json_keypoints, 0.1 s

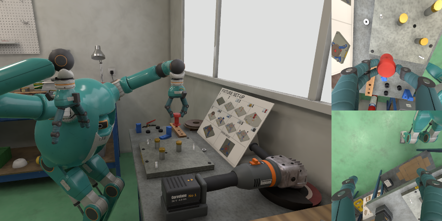R 257 -399 207, 0 0 -100, 0 100 0, 126, tips 0 -75 146, 12 74 147, -12 74 147. L 533 24 165, -1 0 -100, -80 -60 0, 33, tips 0 26 145, 12 -23 146, -12 -24 146. Base. Camera 747 -957 455, -26 93 -26, 96 26 -1
{"right": {"points": [257.4, -399.3, 327.0, 257.4, -472.5, 207.1, 257.2, -326.4, 206.9], "thumb": [0.0, -74.9, 145.6], "index": [11.5, 73.6, 146.7], "middle": [-11.5, 73.6, 146.7]}, "left": {"points": [534.0, 23.2, 284.5, 511.8, 7.6, 164.6, 554.2, 39.6, 164.4], "thumb": [0.0, 26.2, 145.1], "index": [11.5, -23.5, 146.3], "middle": [-11.5, -24.4, 146.2]}, "base": [0.0, 0.0, 0.000]}

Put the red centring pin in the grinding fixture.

{"right": {"points": [257.2, -399.5, 327.0, 257.2, -472.5, 207.0, 257.0, -326.4, 206.9]}, "left": {"points": [526.9, -33.5, 284.5, 510.9, -44.2, 164.5, 542.9, -22.7, 164.5], "thumb": [0.0, 0.5, 135.1], "index": [11.5, -3.5, 139.3], "middle": [-11.5, -4.4, 139.2]}, "base": [0.0, -0.1, 0.000]}
